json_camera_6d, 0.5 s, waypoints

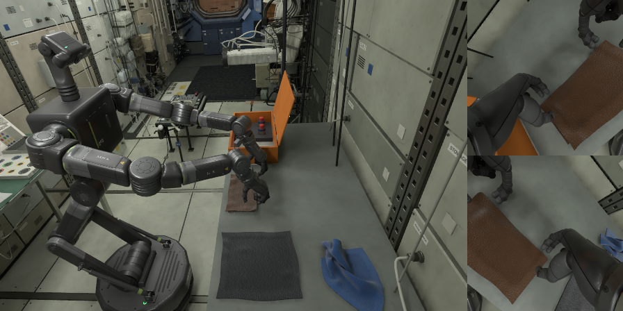R 75 176 1089, -20 81 56, 97 7 25, 40, tips 15 19 124, 23 75 126, 6 75 125, -10 40 66, -21 39 59. L 89 72 1245, -20 81 56, -93 -33 15, 40, tips 15 -19 124, 24 -74 125, 6 -75 125, -10 -40 66, -21 -40 59. Base. Camera 797, -7 -83 -55
{"right": {"position": [0.075, 0.176, 1.089], "rotation": [-0.163, -0.587, 0.793, 0.966, 0.067, 0.248], "gripper": 0.040, "thumb": [0.015, 0.019, 0.124], "index": [0.023, 0.075, 0.126], "middle": [0.006, 0.075, 0.125], "ring": [-0.010, 0.040, 0.066], "little": [-0.021, 0.039, 0.059]}, "left": {"position": [0.089, 0.072, 1.245], "rotation": [-0.302, 0.490, -0.818, -0.932, -0.332, 0.145], "gripper": 0.040, "thumb": [0.015, -0.019, 0.124], "index": [0.024, -0.074, 0.125], "middle": [0.006, -0.075, 0.125], "ring": [-0.010, -0.040, 0.066], "little": [-0.021, -0.040, 0.059]}, "base": [0.000, 0.000, 0.000]}

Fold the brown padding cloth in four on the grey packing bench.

{"right": {"position": [0.058, 0.140, 1.072], "rotation": [-0.298, -0.564, 0.770, 0.941, -0.040, 0.336], "gripper": 0.040, "thumb": [0.015, 0.019, 0.124], "index": [0.023, 0.075, 0.125], "middle": [0.006, 0.075, 0.125], "ring": [-0.010, 0.041, 0.066], "little": [-0.021, 0.039, 0.059]}, "left": {"position": [0.057, 0.020, 1.229], "rotation": [-0.302, 0.493, -0.816, -0.933, -0.327, 0.148], "gripper": 0.040, "thumb": [0.015, -0.019, 0.124], "index": [0.024, -0.074, 0.125], "middle": [0.006, -0.075, 0.125], "ring": [-0.010, -0.040, 0.066], "little": [-0.021, -0.040, 0.058]}, "base": [0.000, 0.000, 0.000]}
